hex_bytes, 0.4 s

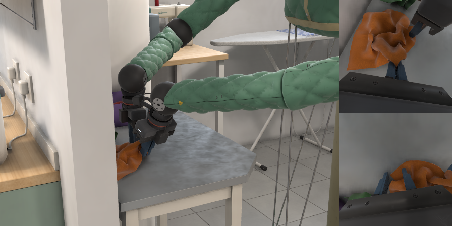R -117 541 1435, 0 100 0, 37 0 -93, 36. L -77 520 1315, -31 86 40, 79 0 62, 3. Base. Camera 560, 0 30 96, 100 2 0

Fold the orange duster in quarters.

7FE80784C8067FB7F9ACC800800800800800800F3D800800800
